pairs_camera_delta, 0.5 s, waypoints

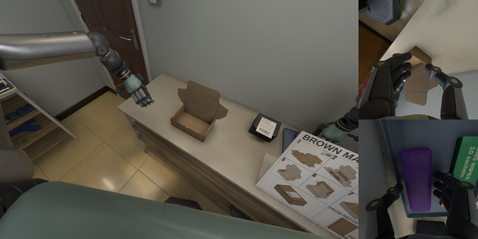R 710 118 679, 1 60 80, -47 71 -53, 67, tips 0 -43 145, 23 42 147, 0 42 146, -23 42 147. L -160 -102 667, 50 60 63, -7 -70 72, 29, tips 0 24 145, 23 -23 146, 0 -23 146, -23 -23 147. Base. Head 10 52. Camera 1445, 0 -61 -79

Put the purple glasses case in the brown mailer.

R: position x=+0 y=+1 z=+2 rotation rx=-0.3 ry=-0.2 rz=+0.1 grip=-21 thumb thumb_x=+0 thumb_y=+6 thumb_z=+0 index index_x=+0 index_y=-5 index_z=+0 middle middle_x=+0 middle_y=-5 middle_z=+0 ring ring_x=+0 ring_y=-5 ring_z=+0 | L: position x=+1 y=+0 z=+0 grip=+1 thumb thumb_x=+0 thumb_y=+1 thumb_z=+0 index index_x=+0 index_y=+1 index_z=+0 middle middle_x=+0 middle_y=+0 middle_z=+0 ring ring_x=+0 ring_y=+0 ring_z=+0 | head pan=-0.1 tilt=+0.1
